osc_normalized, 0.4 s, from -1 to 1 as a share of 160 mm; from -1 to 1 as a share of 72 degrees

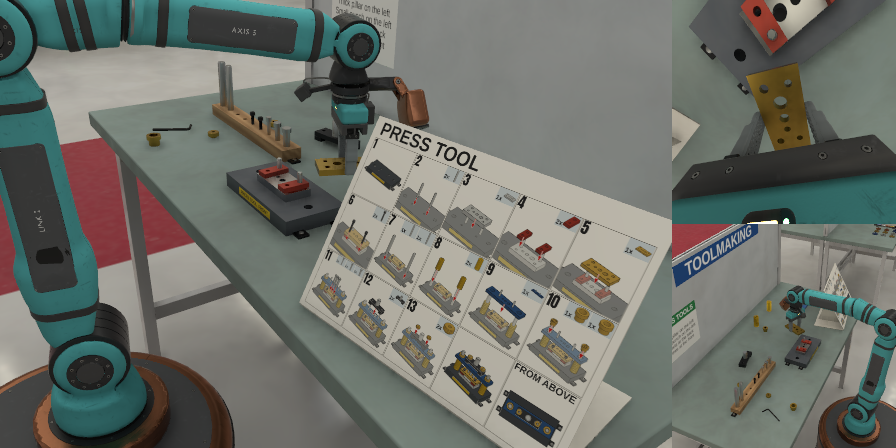R 463 -312 967, 0 0 -100, 73 68 0, 56. Base. Camera -460 -871 1418, 74 47 -48, 54 -84 3

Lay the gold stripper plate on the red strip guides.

[-0.132, 0.289, 0.059, 0.002, -0.002, 0.606, 0.19, 0.000, 0.000, 0.000]
